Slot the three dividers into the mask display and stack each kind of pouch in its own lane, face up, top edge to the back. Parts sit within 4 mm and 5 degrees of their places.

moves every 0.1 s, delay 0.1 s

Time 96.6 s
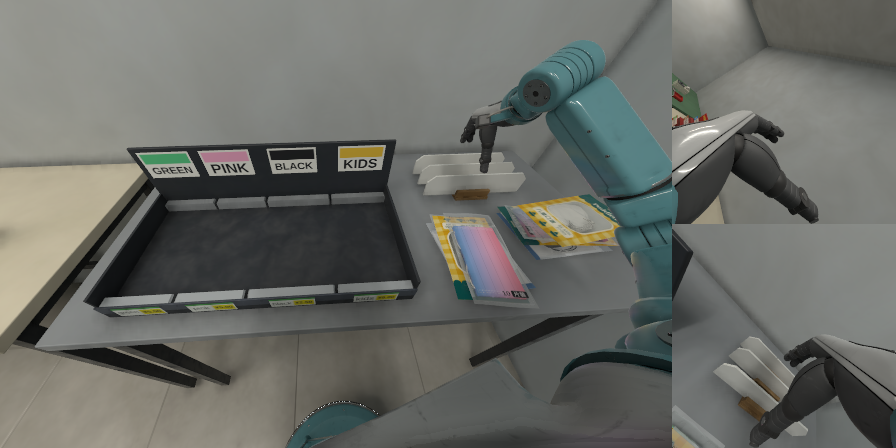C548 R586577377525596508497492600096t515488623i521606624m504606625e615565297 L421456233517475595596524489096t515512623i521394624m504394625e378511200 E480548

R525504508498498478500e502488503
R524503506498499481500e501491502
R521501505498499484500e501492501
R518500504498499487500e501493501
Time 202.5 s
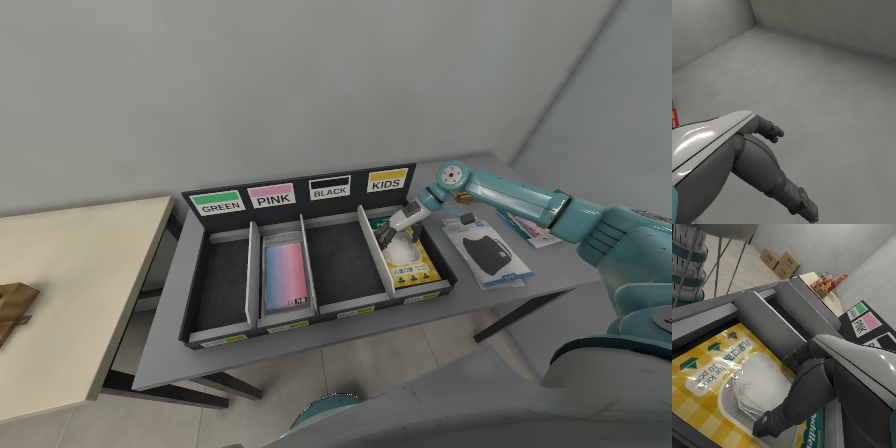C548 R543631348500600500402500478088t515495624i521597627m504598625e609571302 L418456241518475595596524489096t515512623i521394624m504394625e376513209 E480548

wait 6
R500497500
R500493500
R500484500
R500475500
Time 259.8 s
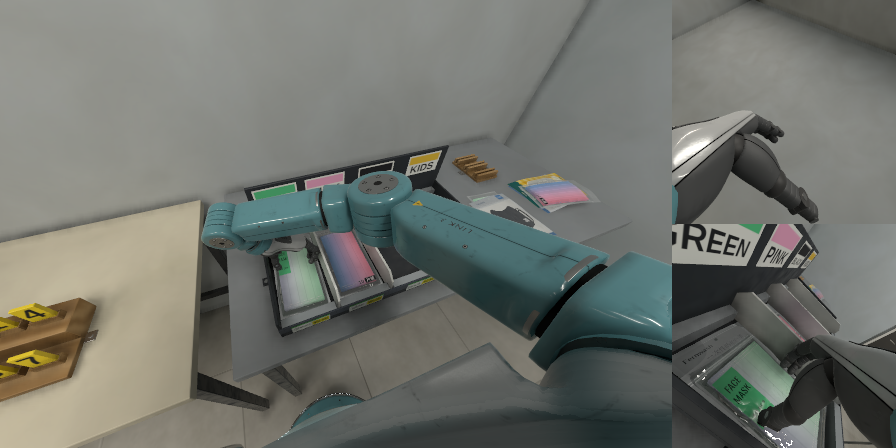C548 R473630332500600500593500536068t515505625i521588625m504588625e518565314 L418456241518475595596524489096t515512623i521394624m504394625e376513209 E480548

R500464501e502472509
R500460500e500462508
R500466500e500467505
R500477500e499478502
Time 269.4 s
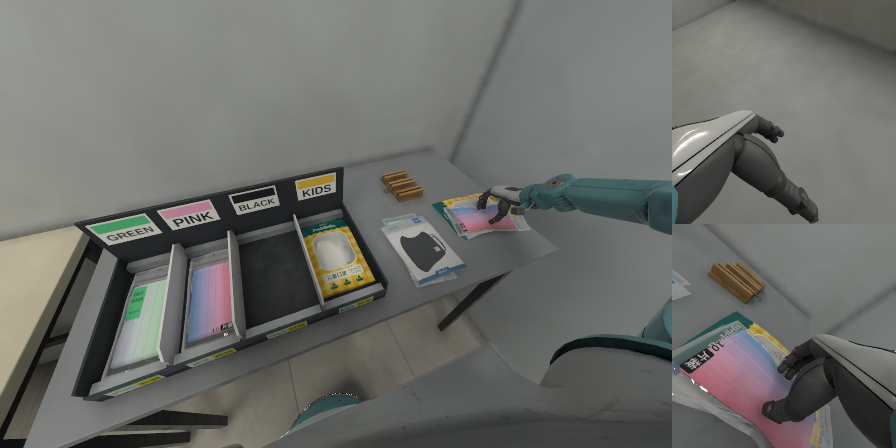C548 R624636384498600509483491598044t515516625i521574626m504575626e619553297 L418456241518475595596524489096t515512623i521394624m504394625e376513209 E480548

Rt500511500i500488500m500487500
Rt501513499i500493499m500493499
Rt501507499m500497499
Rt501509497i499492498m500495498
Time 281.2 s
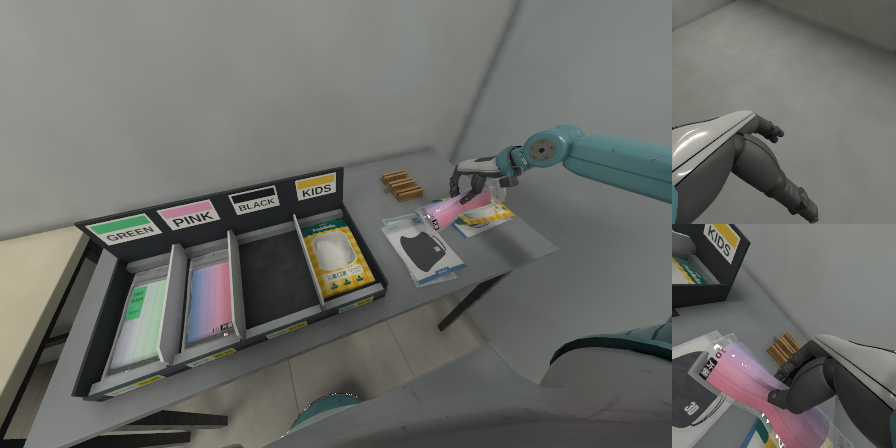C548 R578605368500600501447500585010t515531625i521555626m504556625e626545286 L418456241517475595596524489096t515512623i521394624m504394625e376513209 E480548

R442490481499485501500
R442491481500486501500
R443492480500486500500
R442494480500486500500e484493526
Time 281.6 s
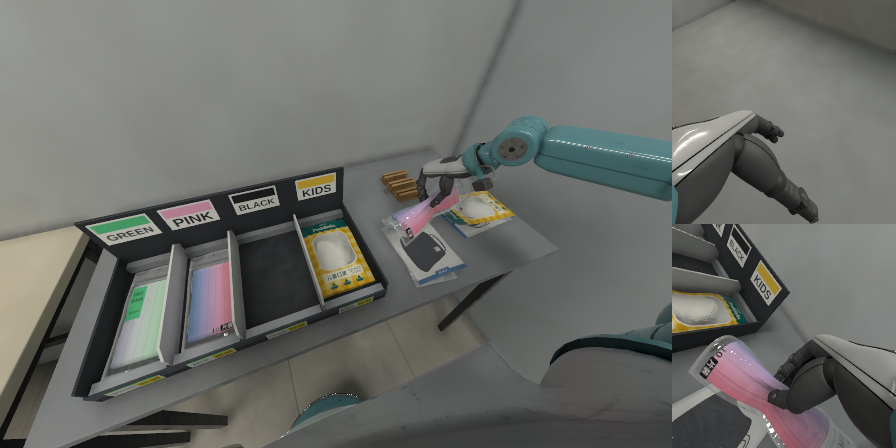C548 R552601359501600500430500571010t515531625i521555626m504556625e621544294 L418456241517475595596524489096t515512623i521394624m504394625e376513209 E480548

R442496480499486501500
R442497481499485501500
R442499480500485500500
R441499481500486500500
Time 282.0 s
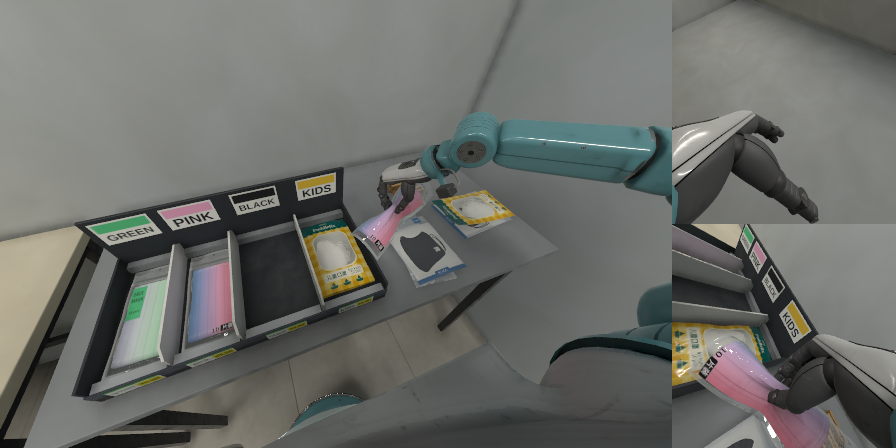C548 R527600350501600500416501554010t515531625i521555626m504556625e610542308 L418456241518475595596524489096t515512623i521394624m504394625e376513209 E480548

R441500480500486501500e461494532
R442501480500485501500
R443500481500485501500
R442501481500486501500
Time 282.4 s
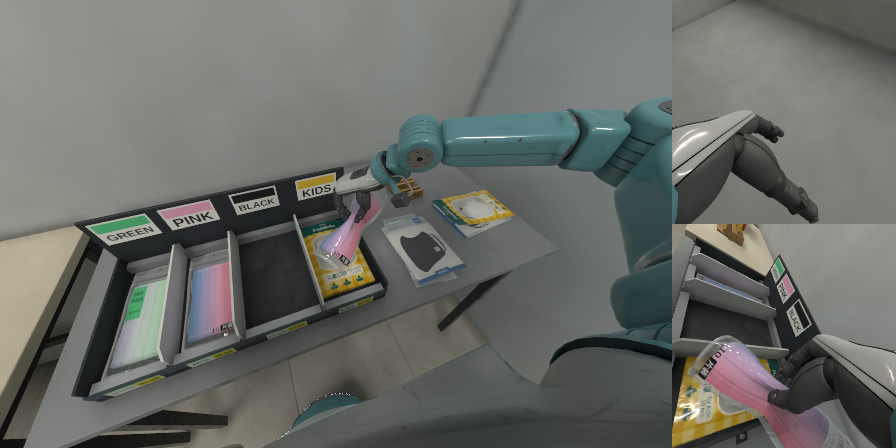C548 R505599342501600500407500537010t515531625i521555626m504556625e597540318 L418456241517475595596524489096t515512623i521394624m504394625e376513209 E480548

R442501480500486500500e449498521
R442500480500486500500e447496517
R442500480500486501500
R442500480500485501500
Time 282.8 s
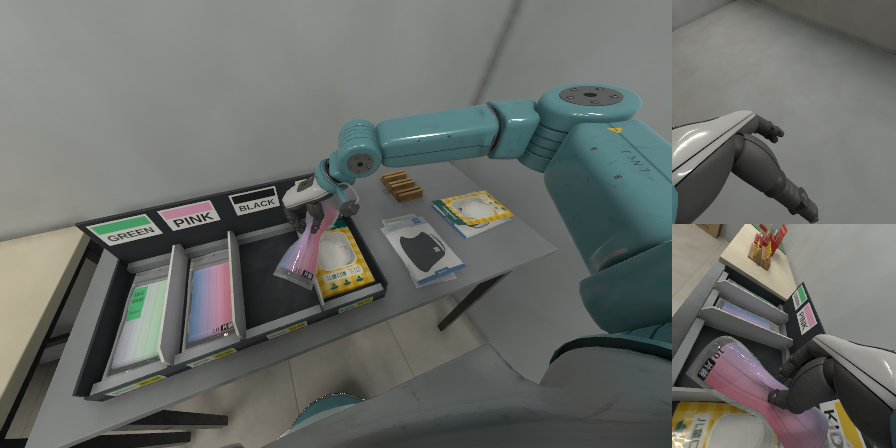C548 R480600334501600500401501516010t515531625i521555626m504556625e575540327 L418456241518475595596524489096t515512623i521394624m504394625e376513209 E480548

R442499481500485500500
R442500481501486500500e441505499
R441500480501486501500e441506494
R441499480500486501500e441509489
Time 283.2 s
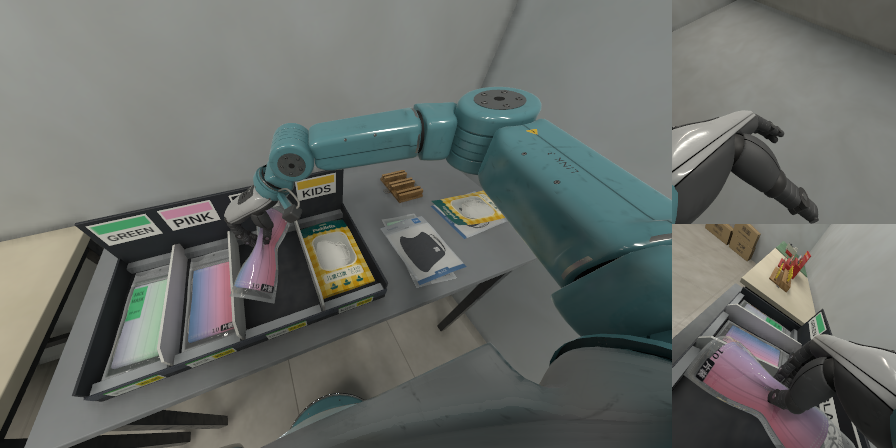C548 R451600324501600500400501492010t515531625i521555626m504556625e543543328 L418456241517475595596524489096t515512623i521394624m504394625e376513209 E480548

R443500481500486501500e441512483
R446502482500487501500e443513477
R451506484501488501500
R465518488501491500500
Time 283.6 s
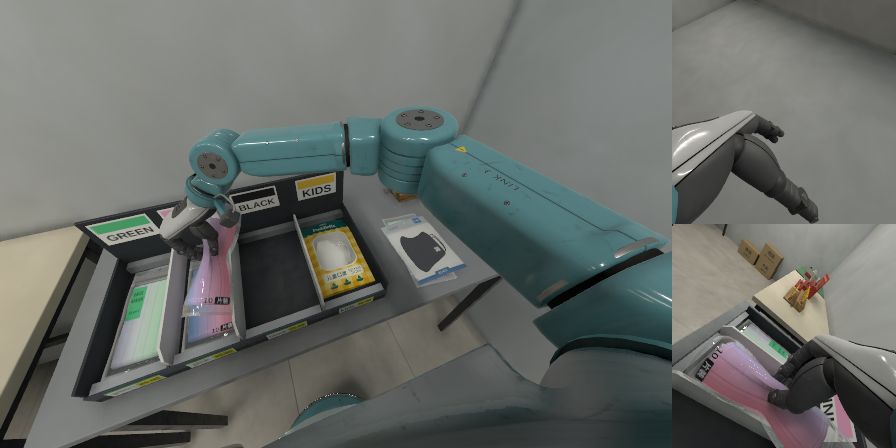C548 R427601315500600500404500471010t515531625i521555626m504556625e518548318 L418456241517475595596524489096t515512623i521394624m504394625e376513209 E480548

R478529493501495500500
R490537498500498501500
R497539500
R500536500
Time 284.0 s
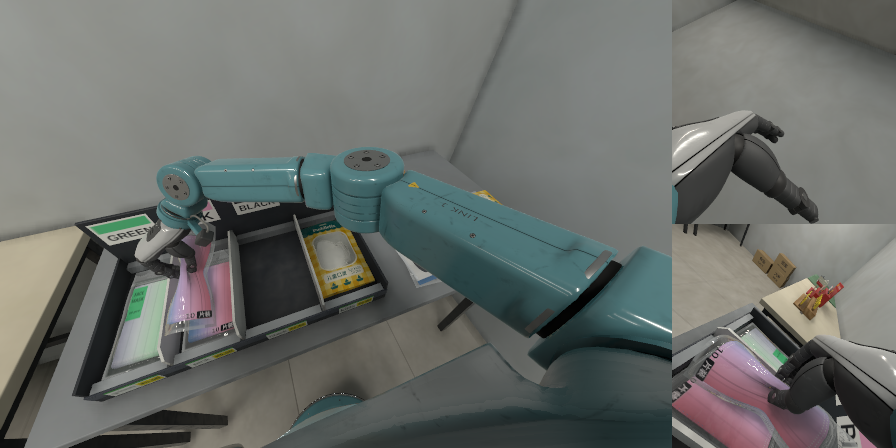C548 R419612312500600500407500464010t515531625i521555626m504556625e510556311 L418456241517476595596524489096t515512623i521394624m504394625e376513209 E480548

R500532500501500500500
R500526501
R500520500
R501513500
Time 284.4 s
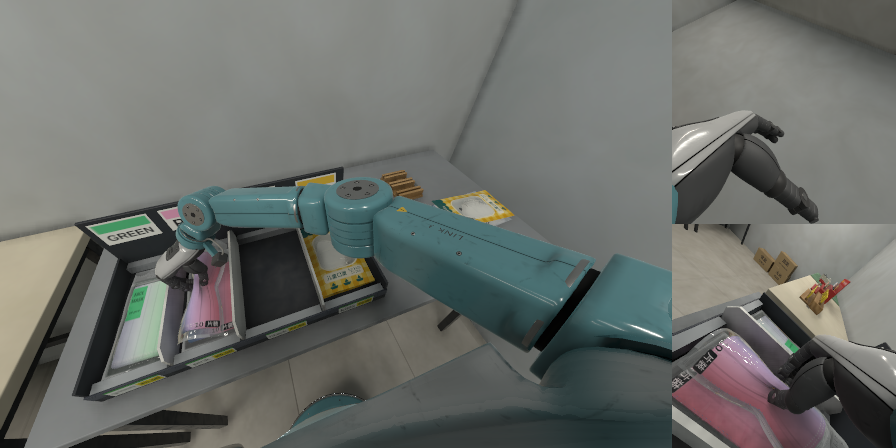C548 R419626312500600500407500464010t515531625i521555626m504556625e509564308 L418456241518475595596524489096t515512623i521394624m504394625e376513209 E480548

R500508500
R500504501
hold
hold
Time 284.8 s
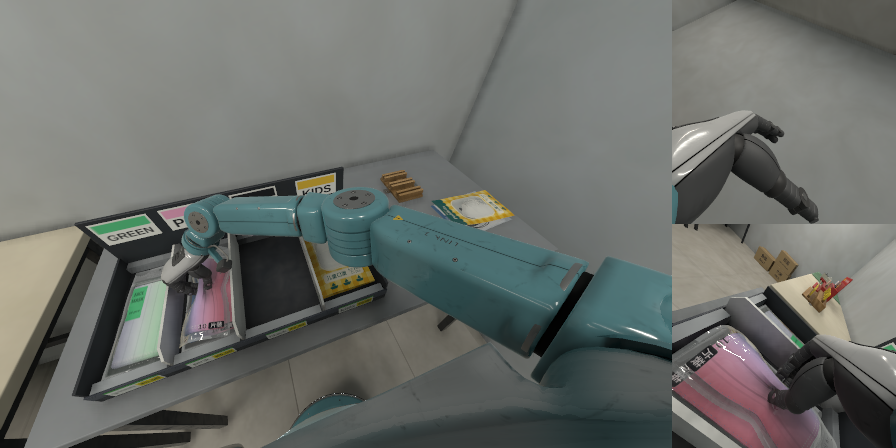C548 R419630312500600500407500464010t515531625i521555626m504556625e508566306 L418456241518475595596524489096t515512623i521394624m504394625e376513209 E480548

hold
Rt500500499i500501500m500502501
Rt500492500i501512501m500512501
Rt500485500i500522500m500520500
Rt500485500i500517499m500520499
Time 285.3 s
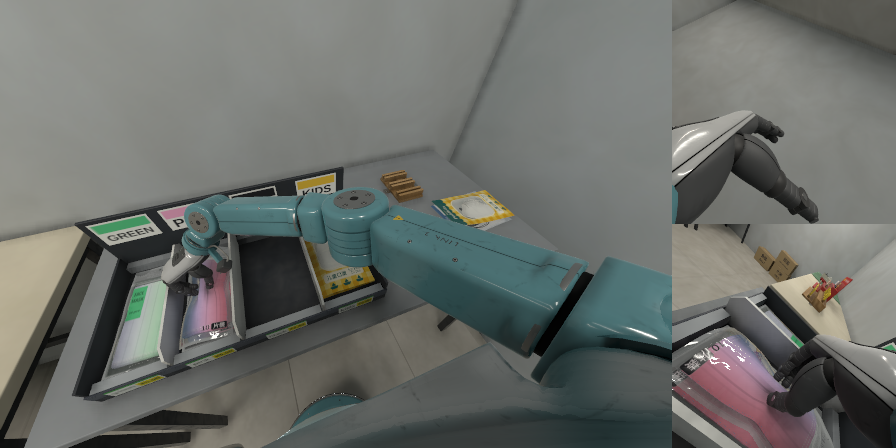C548 R419630312500600500407500464023t515525625i521562626m504564626e508566306 L418456241518475595596524489096t515512623i521394624m504394625e376513209 E480548

Ri500514499m500511499
Rm500511500
Rm500511500
Rm500512500
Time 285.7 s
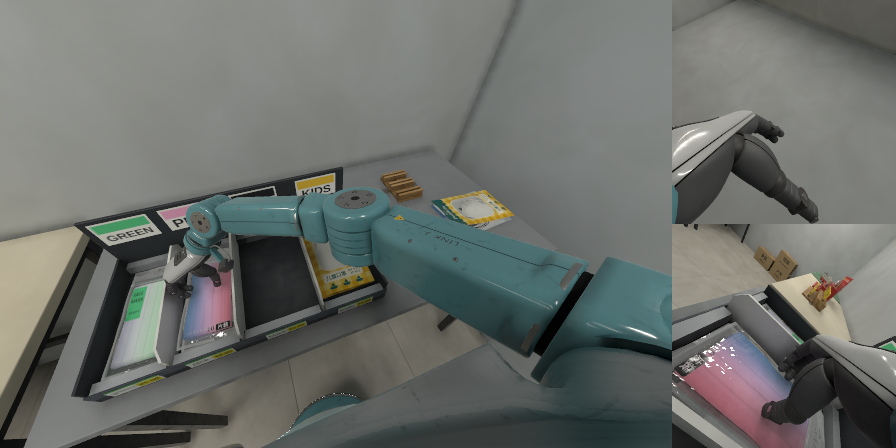C548 R420630313500600500406500465050t515513625i521580626m504576625e508567307 L418456241518475595596524489096t515512623i521394624m504394625e376513209 E480548

Rm500512500
hold
Rm500511499
hold
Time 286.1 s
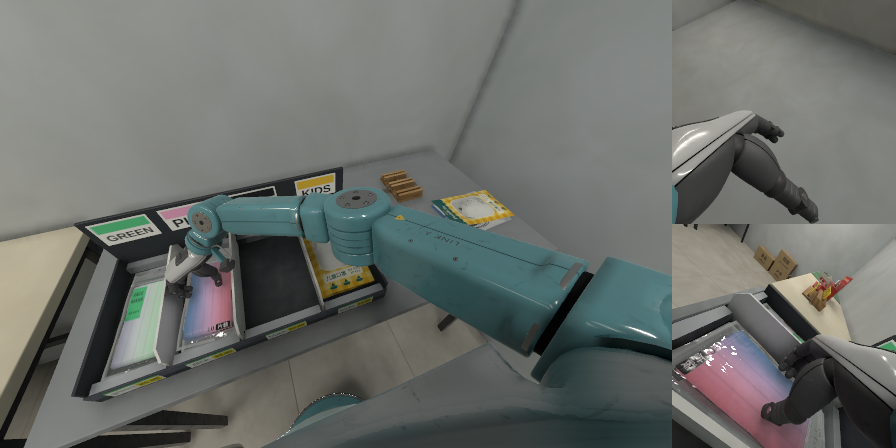C548 R420630313500600500406500465052t515512625i521580625m505579625e508567307 L418456241518476595596524489096t515512623i521394624m504394625e375513209 E480548

Rm499511499
hold
R495495496e496494500
R494492496m499511500
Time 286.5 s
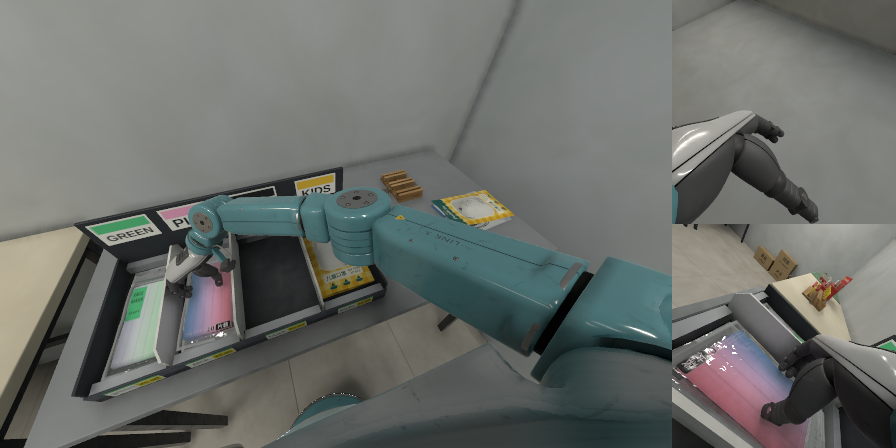C548 R420630313500600500406500465053t515512625i521580625m504580625e509566307 L418456241518476595596524489096t515512623i521394624m504394625e375513209 E480548

R494485496
R495476496m499511499
R497469497
R498462498
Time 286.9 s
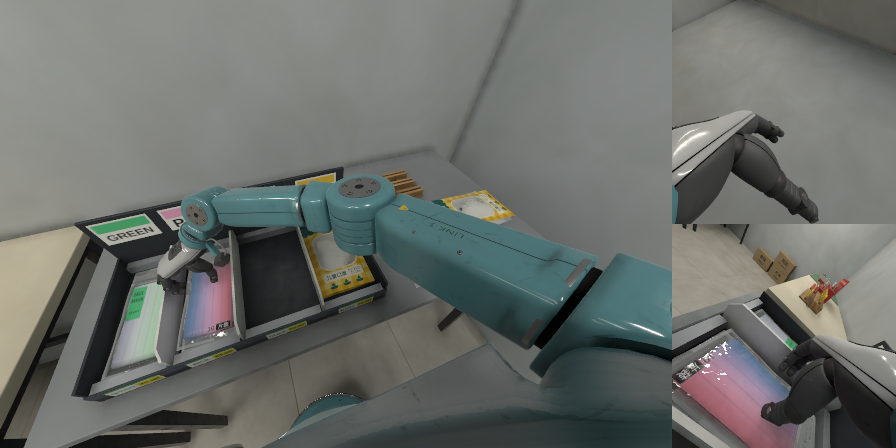C548 R419623312500600500406500465055t515512625i521580625m504585625e510563309 L418456241518475595596524489096t515512623i521394624m504394625e376513209 E480548

R499465499m500501501
R500474500m501493501
R500485500m501491501
hold
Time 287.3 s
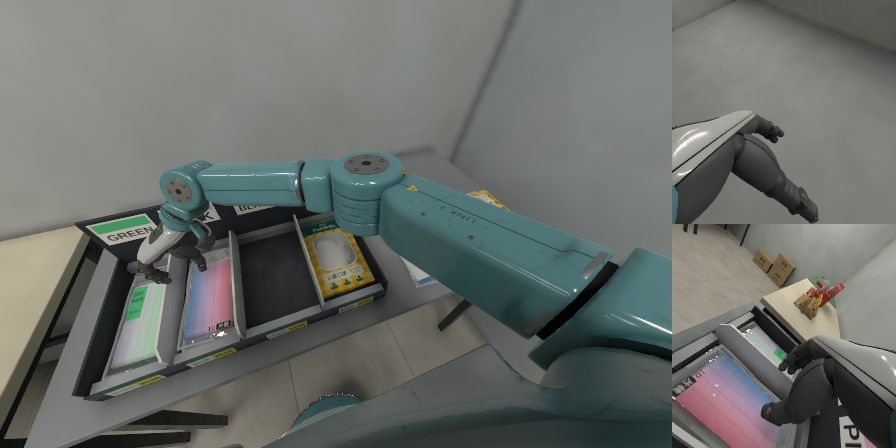C548 R419610312500600500407500464056t515512625i521580625m504586625e511556312 L418456241518475595596524489096t515512623i521394624m504394625e376513209 E480548

R500499500
hold
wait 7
B501492492
B501477478
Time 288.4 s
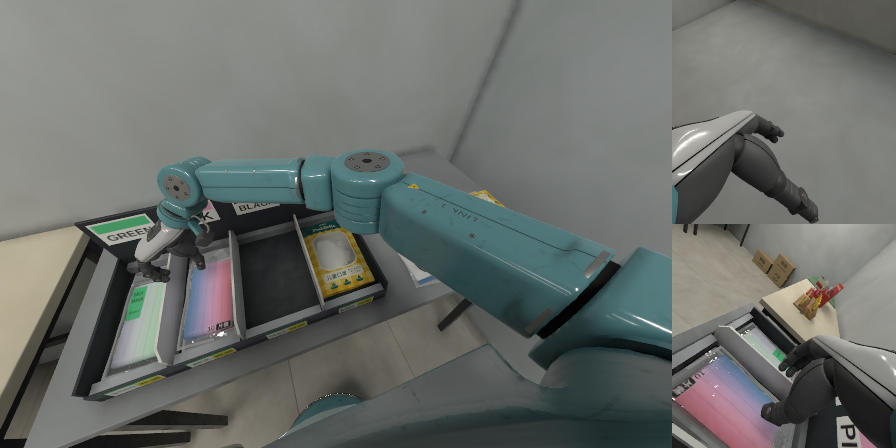C548 R419609312500600500407500464053t515512625i521580625m504581625e511555312 L418456241518475595596524489096t515512623i521394624m504394625e376513209 E480548

B501463465
B501458460
B502463465
B501476478
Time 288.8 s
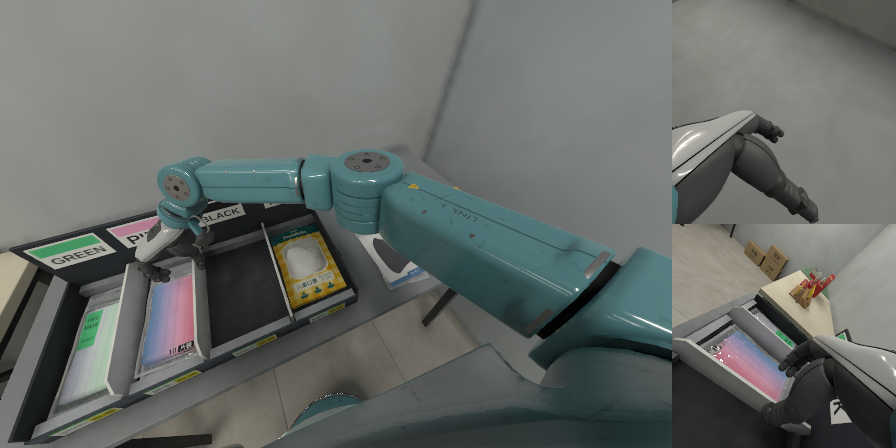C548 R419609312500600500406500465053t515512625i521580625m504581625e510555311 L418456241518476595596525488096t515512623i521394624m504394625e375513209 E480548

hold
R497500498
hold
hold
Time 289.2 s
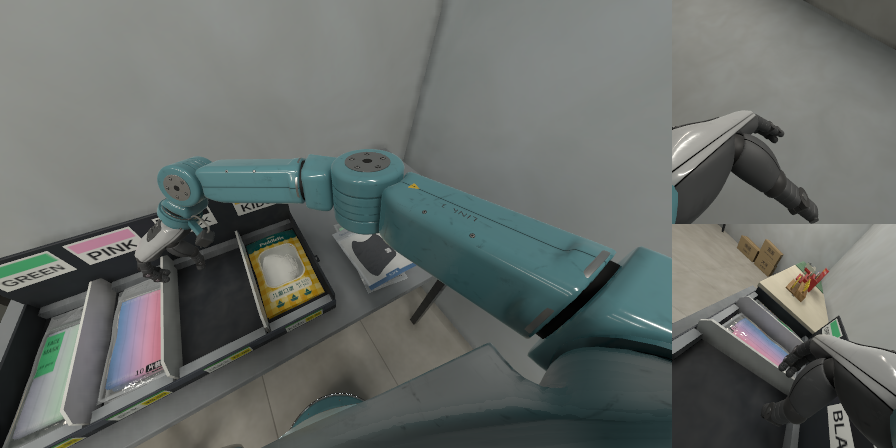C547 R419609312500600500407500464053t515512625i521580625m504581625e511555312 L418456241517475595596524489096t515512623i521394624m504394625e376513209 E480548

hold
hold
hold
hold
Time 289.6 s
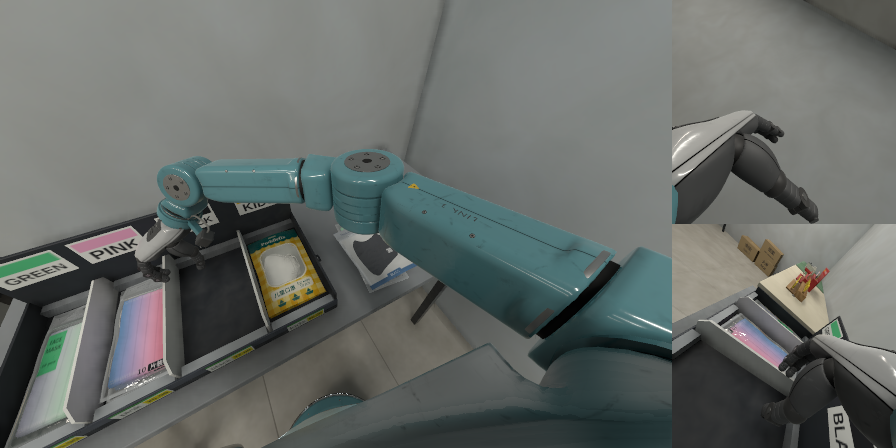C548 R419609312500600500407500464053t515512625i521580625m504581625e510555312 L418456241518475595596524489096t515512623i521394624m504394625e376513209 E480548

hold
hold
R507501504500502500500t500498500i500503500m500502500
R516501509500504500500t500493500i500508500m500507500
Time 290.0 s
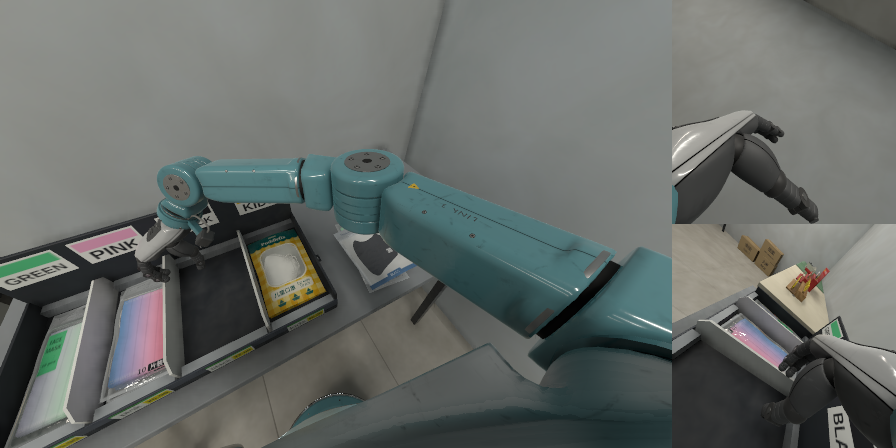C548 R419609312500600500407500464053t515512625i521580625m504581625e511555312 L418456241518475595596524489096t515512623i521394624m504394625e376513209 E480548

R531502516500508500500t500487500i500513500m500513500
R542502522500511500500t500484500i500514500m500516500e549504526
R550503526499513501500t501484499i500516499m500517500e556504525
R553504528499514501500t501483496i500517496m500517497
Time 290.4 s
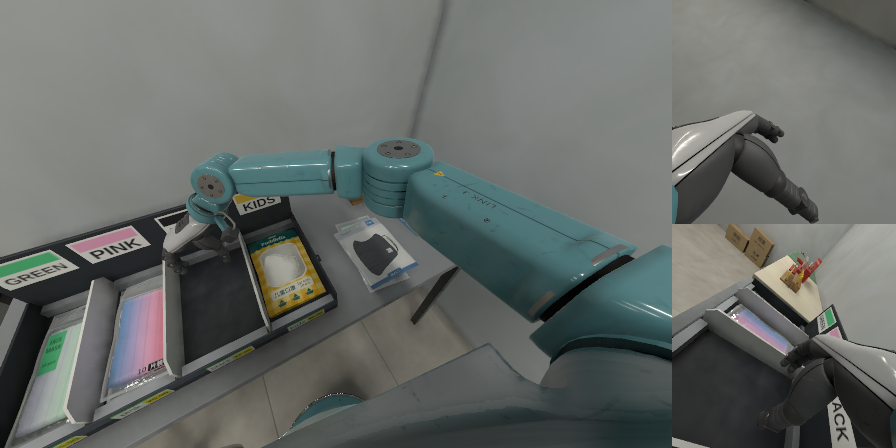C548 R431610319500600501403500475079t515500625i522594626m504594626e525555321 L418456241518475595596524488096t515512623i521394624m504394625e376513209 E480548

R555504529500515500500t500485494i500514494m500514495
R555504528500515499500
R554503528499514500500t500496497m500504498
R554504529499514500500t501499500e552496501
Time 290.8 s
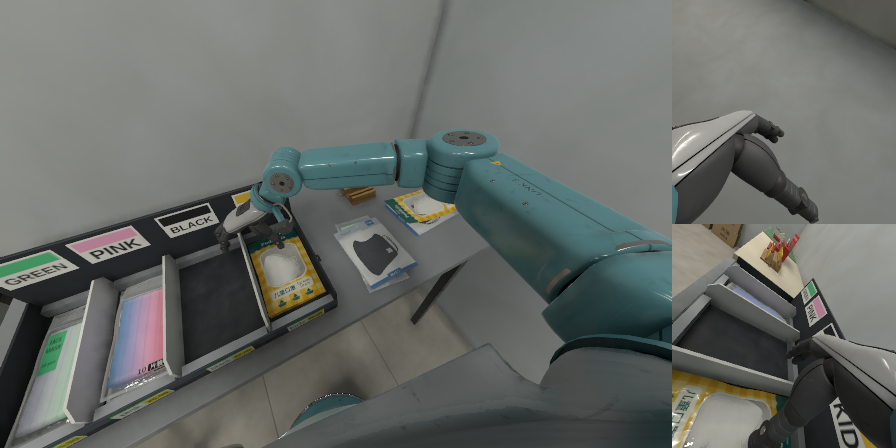C548 R457612333499600501400499500096t515481619i522612620m504613621e556555328 L418456241518475595596524488096t515512623i521394624m504394625e376513209 E480548

R555504529500515500500
R555504529500515500500
R554504528500514500500t499500499
R554504529500514500500
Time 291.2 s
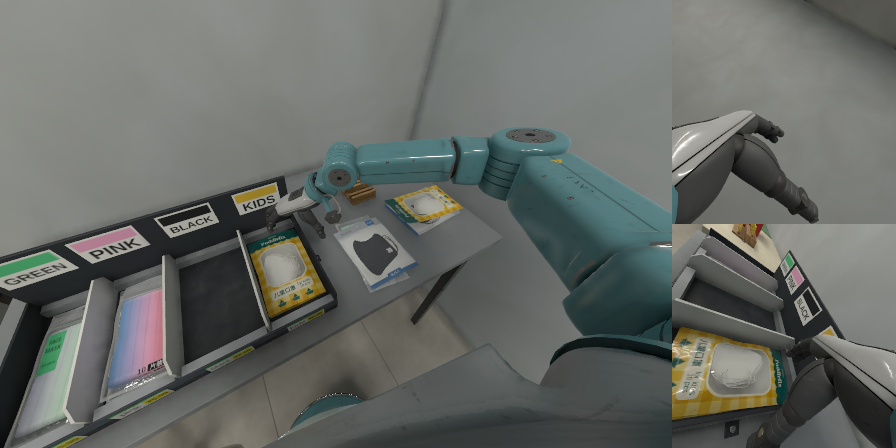C548 R478613344498600500402498519096t516481620i522613620m504613621e573554327 L418456241518475595596524488096t515512623i521394624m504394625e376513209 E480548

R554504529500514500500e539496486
R554505528500514500500e535496485
R554505528500515500500e533495484
R555505529500515500500
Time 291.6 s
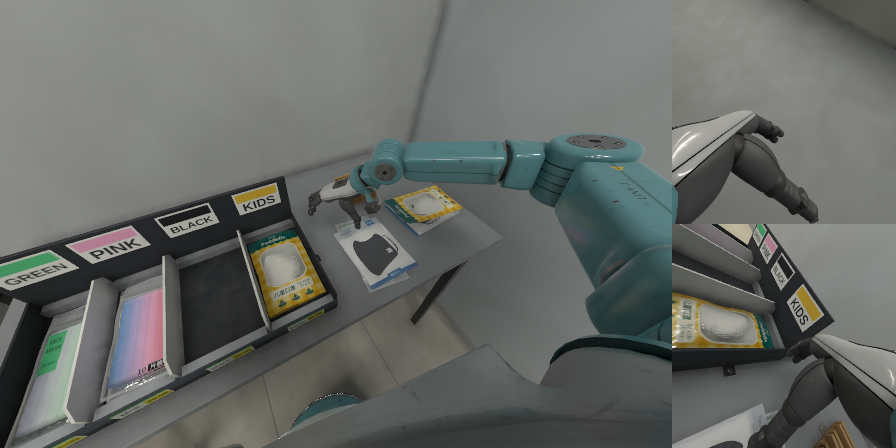C548 R501615357498600501408497539096t515481619i522613620m504613621e590553321 L418456241518475595596524489096t515512623i521394624m504394625e376513209 E480548

R555504529500515500500
R555505529500514500500
R554504529500514500500
R554504529501515500500
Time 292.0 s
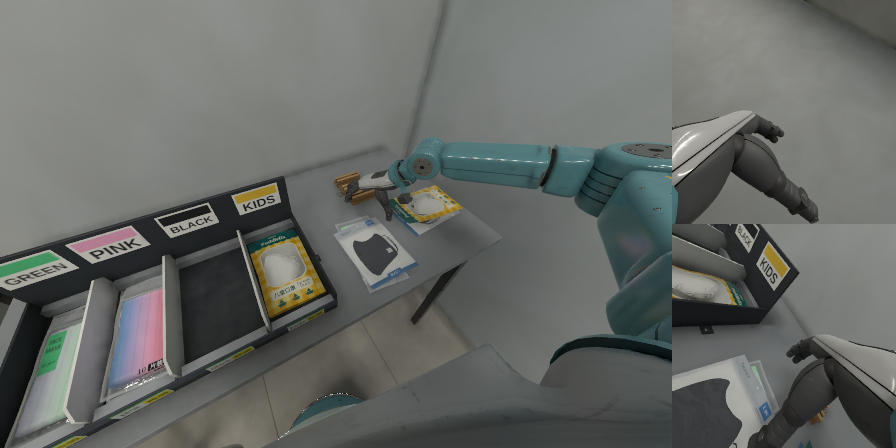C548 R525617370497600501419497559096t515481619i522613620m504613621e602553314 L418456241518475595596524489096t515512623i521394624m504394625e376513209 E480548

R554505529501515499500
R554505529500515500500
R554504528500514500500e506498495
R554504528501514500500e504498497
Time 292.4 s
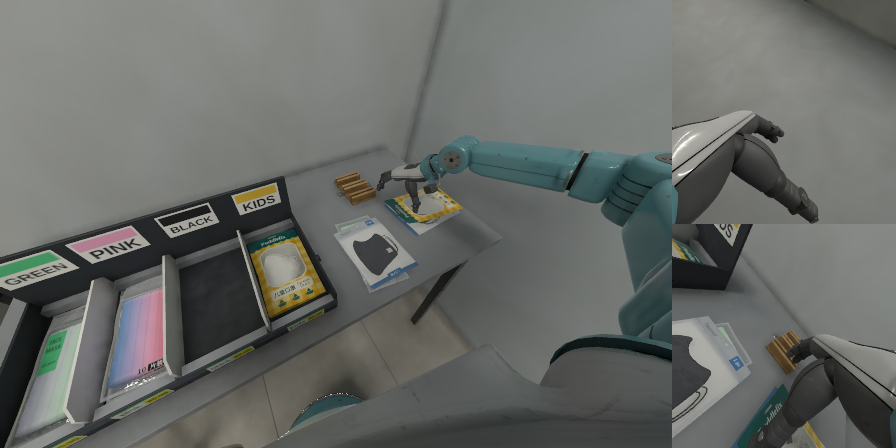C548 R549619383498600502434497575096t515481619i522613620m504613621e608553309 L418456241518475595596524489096t515512623i521394624m504394625e376513209 E480548

R551504527501514500500
R547505524501513499500
R534503519501509499500
R521502512500506500500
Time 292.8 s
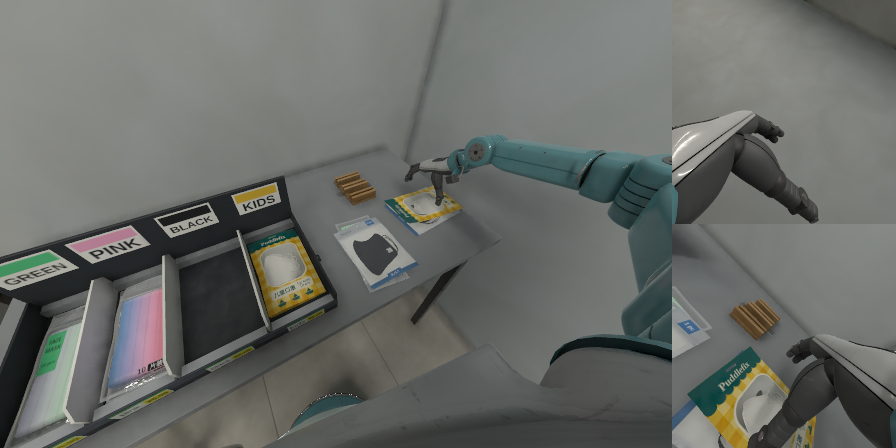C548 R571621394498600503451496587096t515481619i522613620m504613621e609553308 L418456241518475595596524489096t515512623i521394624m504394625e376513209 E480548

R510500505
hold
R500500500
hold
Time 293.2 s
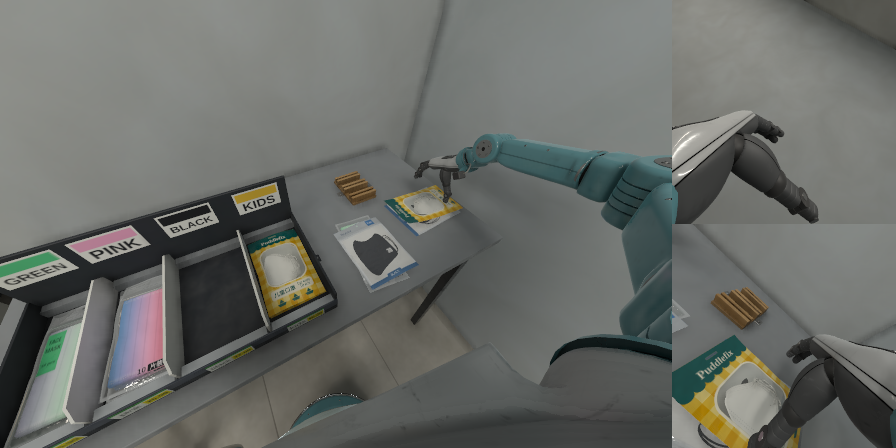C548 R577621397498600503456496589096t515481619i522613620m504613621e608554309 L418456241518475595596524489096t515512623i521394624m504394625e376513209 E480548

hold
hold
R500508501500501500500
R499518501499502499500
R499528502499502499500
